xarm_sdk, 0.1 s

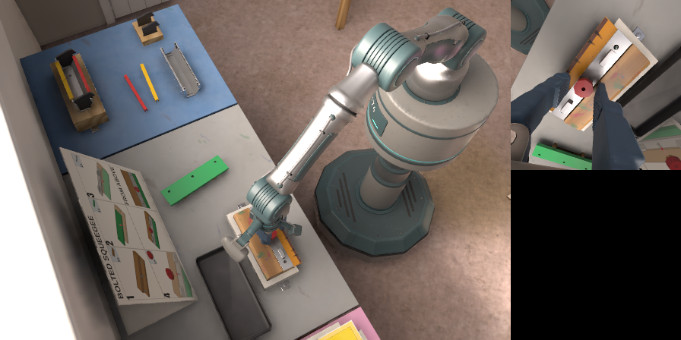R 571 400 920, 0 0 -100, 73 68 0, 42. Base. Camera 665 822 2111, -7 -46 -88, -99 12 1
arm.set_servo_cartesian([571.1, 400.3, 919.6, -180.0, -0.3, 133.0])
arm.set_gripper_position(401)
base.move(0.0, 0.0, 0.0)

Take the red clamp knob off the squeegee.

arm.set_servo_cartesian([576.9, 391.2, 919.0, -180.3, 0.0, 104.0])
